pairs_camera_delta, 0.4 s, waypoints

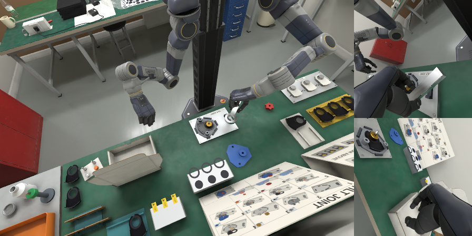R -138 18 755, -14 70 70, 70 57 -43, 10, tips 15 29 125, 15 64 125, 6 44 75, -10 40 66, -21 39 59. L 276 -44 780, -5 73 69, 87 37 -33, 10, tips 15 -29 124, 16 -62 125, 6 -45 63, -10 -43 56, -22 -42 51. Base. Camera 778, -11 -51 -85

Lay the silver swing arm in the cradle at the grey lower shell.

R: position x=+0 y=+0 z=+0 grip=+1 thumb thumb_x=+0 thumb_y=+0 thumb_z=+0 index index_x=+0 index_y=+0 index_z=+0 middle middle_x=+0 middle_y=+0 middle_z=+0 ring ring_x=+0 ring_y=+0 ring_z=+1 little little_x=+0 little_y=+0 little_z=+0 | L: position x=-43 y=+12 z=-2 rotation rx=+2.6 ry=+12.6 rz=+21.2 grip=-10 thumb thumb_x=+1 thumb_y=-17 thumb_z=-5 index index_x=+3 index_y=+17 index_z=-6 middle middle_x=+0 middle_y=+0 middle_z=+0 ring ring_x=+0 ring_y=+0 ring_z=+0 little little_x=+1 little_y=+1 little_z=+1 | base forward=+0 left=+0 turn_left=+0.0
